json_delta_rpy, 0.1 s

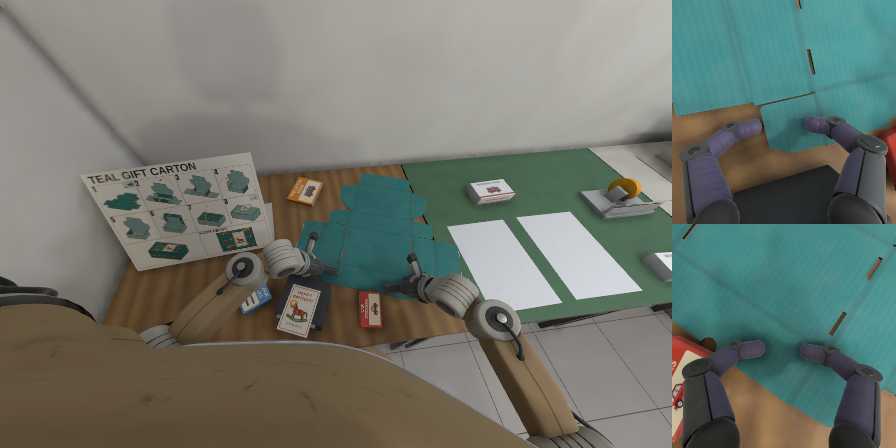R 370 -103 3, 39 33 -86, 56 -82 -6, 36, tips 0 -28 130, 0 24 128. L 355 128 6, 38 -25 -89, -16 -97 20, 46, tips 0 31 130, 0 -32 130. Base. Head 14 55. Camera 83 18 658, 56 14 -82, 24 -97 0

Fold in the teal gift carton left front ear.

{"right": {"grip": 0.39, "index": {"index_x": 0.0, "index_y": 1.1, "index_z": 0.8}}, "left": {"position": {"x": 0.2, "y": -3.0, "z": 0.3}, "grip": 0.37}}
